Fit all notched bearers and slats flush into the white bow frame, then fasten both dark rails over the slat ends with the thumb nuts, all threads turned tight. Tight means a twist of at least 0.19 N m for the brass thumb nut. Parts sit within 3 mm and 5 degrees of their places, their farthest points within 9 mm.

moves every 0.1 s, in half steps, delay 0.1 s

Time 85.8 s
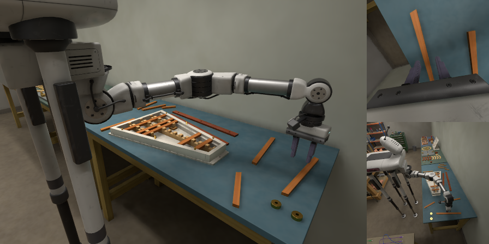C523 R599601401499600500432499573037e516542433

R503526503
hold
hold
hold
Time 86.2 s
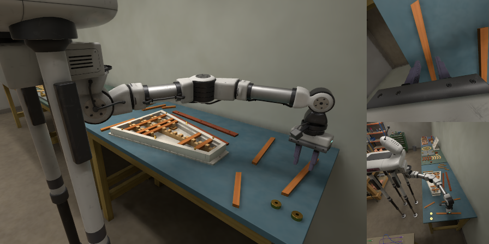C523 R599605401499600500432499573037e516544434

R499514502
R499530502
R500540500
R502542501
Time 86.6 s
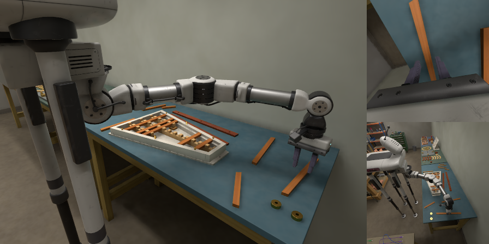C523 R599610401499600500432499573037e516546434

R500536500
R500526500
R500514500
hold
